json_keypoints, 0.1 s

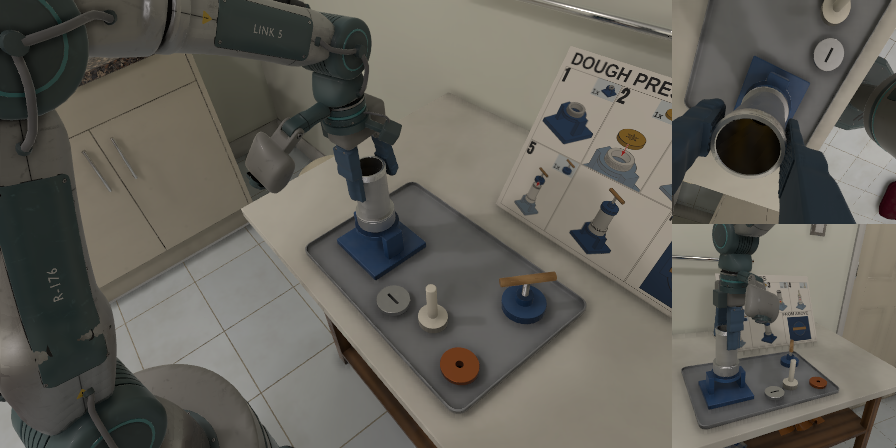R 398 313 164, -1 0 -100, -84 -54 1, 59. Camera 354 -275 676, -1 72 -70, 97 -16 -18
{"arm": {"points": [399.3, 313.3, 284.2, 431.8, 334.5, 163.9, 365.0, 291.4, 164.5]}}

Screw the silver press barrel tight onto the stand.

{"arm": {"points": [396.3, 327.0, 283.8, 429.0, 329.3, 163.2, 359.4, 324.5, 164.5]}}
